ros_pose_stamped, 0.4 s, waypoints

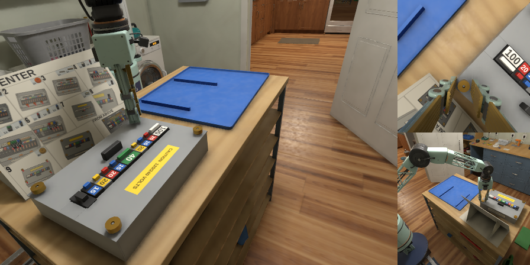R 779 -596 981, 0 0 -100, 63 -78 0, 35. Base. Camera 1304 -1033 1312, -46 70 -55, 86 50 -9
pose: {position: {x: 0.7787, y: -0.5962, z: 0.9811}, orientation: {x: 0.943, y: 0.331, z: 0.001, w: 0.002}}
gripper: {position: 0.0351}
base: {forward: 0.0000, left: 0.0000, turn_left: 0.000}

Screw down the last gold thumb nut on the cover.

pose: {position: {x: 0.7787, y: -0.5962, z: 0.9812}, orientation: {x: 0.784, y: 0.621, z: 0.001, w: 0.001}}
base: {forward: 0.0000, left: 0.0001, turn_left: 0.000}
